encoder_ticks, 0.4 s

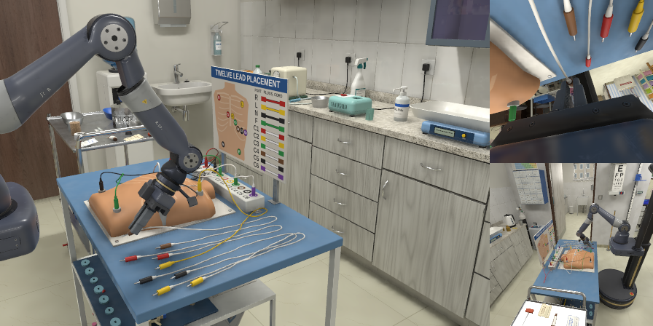R joints 6 65 82 0 74 0, 390 -32 64, -65 6 -75, -9 -100 0, 10. Torso joints 578. Base. Camera 110 -986 563, 51 80 -32, 84 -54 -1
2112,2792,2976,2047,2890,2045,10,578,0,0,2048

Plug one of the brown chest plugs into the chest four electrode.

2089,2605,3135,2051,2724,2043,0,577,0,0,2048
